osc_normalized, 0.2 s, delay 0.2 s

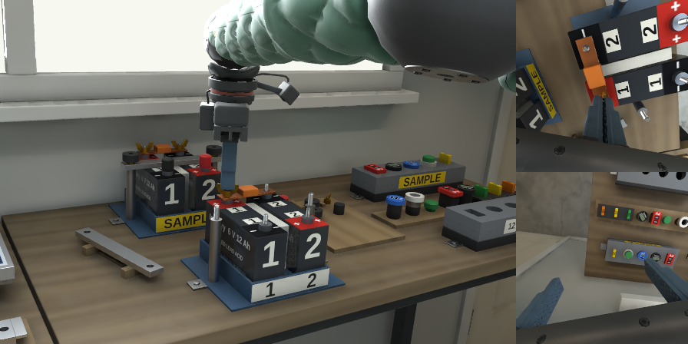R 661 -301 343, 0 0 -100, 0 100 0, 110. L 798 408 133, 0 0 -100, -66 75 1, 2. Base. Camera 250 1045 400, 59 -76 -29, -78 -63 6

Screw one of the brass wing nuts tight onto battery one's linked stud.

[0.000, 0.000, 0.000, 0.000, 0.000, 0.000, -1.00, 0.000, 0.000, 0.000, -0.002, -0.001, -0.635, 0.99, 0.000, 0.000, 0.000]
